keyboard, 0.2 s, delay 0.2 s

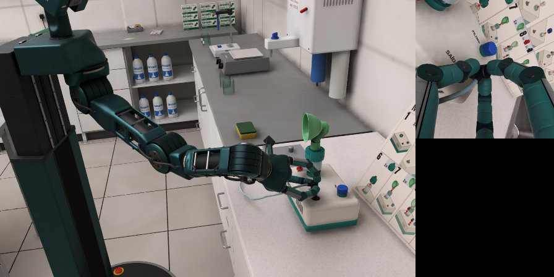R 224 549 782, 87 45 18, 40 -45 -80, 12, tips 0 -16 152, 10 6 152, -13 8 152. Base. Camera 682, -3 46 89, 100 7 0

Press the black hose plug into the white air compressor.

> d1 f6 w1 q2 x11
